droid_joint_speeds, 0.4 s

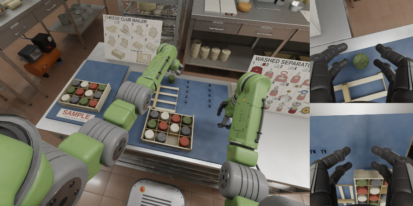R joints 6 -21 84 50 120 148 -66, 481 -242 128, 0 0 -100, -100 0 0, 41, tips 19 -29 146, 18 29 147, -18 29 147, -18 -29 147. L joints -12 45 26 20 21 -68 104, 796 41 110, 52 -14 -84, -27 -96 0, 55, tips 19 35 147, 18 -36 147, -18 -36 147, -18 36 147. Torso joints 770. Base. Head 12 56. Camera 104 14 744, 54 12 -83, 21 -98 0

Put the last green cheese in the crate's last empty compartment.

[0.00, 0.00, 0.00, 0.00, 0.00, 0.00, 0.00, 0.67, 0.000, 0.000, 0.000, 0.000, 0.000, 0.000, 0.000, 0.000, 0.000, 0.000, 0.000, 0.000, 0.00, 0.06, -0.14, -0.03, -0.04, 0.14, -0.05, 0.56, 0.000, 0.000, 0.000, 0.000, 0.000, 0.000, 0.000, 0.000, 0.000, 0.000, 0.000, 0.000, 0.000, 0.000, 0.000, 0.000, 0.00, 0.00]
